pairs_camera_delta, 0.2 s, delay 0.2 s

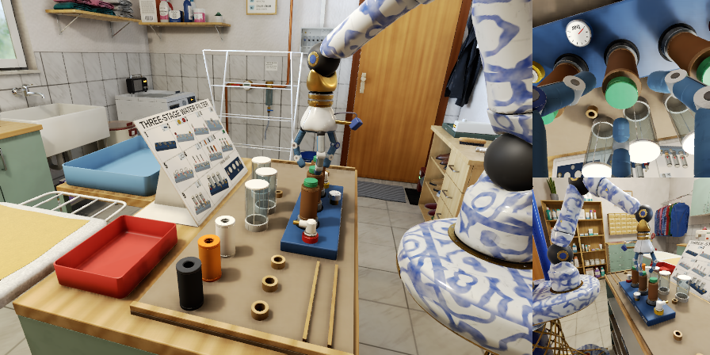R 126 -33 791, -1 93 37, -86 18 -47, 55, tips 0 -35 147, 31 18 147, -31 18 147. Base. Camera 422, 2 -93 -37

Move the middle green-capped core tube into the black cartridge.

position x=+1 y=+5 z=+2 rotation rx=+0.0 ry=+0.0 rz=+0.1 grip=-14 thumb thumb_x=+0 thumb_y=+7 thumb_z=-2 index index_x=-8 index_y=-5 index_z=-2 middle middle_x=+8 middle_y=-5 middle_z=-3 | base forward=+0 left=+0 turn_left=+0.0
